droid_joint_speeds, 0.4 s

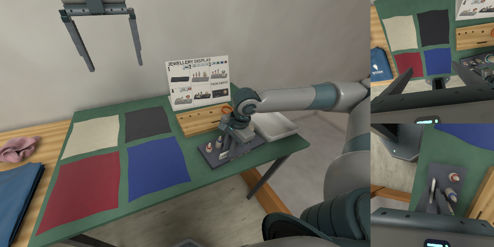R joints 93 69 -100 138 85 -84 -28, 408 -331 61, 0 0 -100, 99 12 0, 22. L joints 129 10 -105 71 -52 97 -122, 612 16 410, 0 0 -100, 0 -100 0, 128. Torso joints 686. Base. Head -20 43. Camera 133 -31 567, 68 -25 -68, -34 -94 0

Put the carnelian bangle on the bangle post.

[0.34, 0.00, 0.15, -0.03, 0.43, -0.23, -0.04, 0.83, 0.00, 0.00, 0.00, 0.00, 0.00, 0.00, 0.00, 0.00, 0.000, 0.000, 0.000, 0.000, 0.00, 0.00]
